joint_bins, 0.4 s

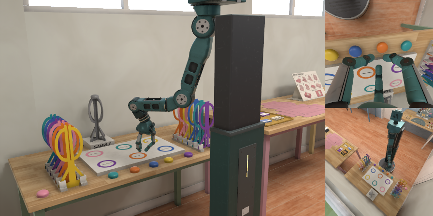R joints -32 11 76 -10 -114 -21, 370 174 852, 13 16 -98, 61 77 20, 25, tips 0 -21 152, 18 10 152, -18 10 152. Torso joints 834. Base. Camera -912 999 1416, 78 -59 -22, -61 -79 -2

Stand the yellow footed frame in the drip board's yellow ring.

93 145 138 96 135 64 43 128 128 128 128 128 128 128 128 128 128 128 128 128
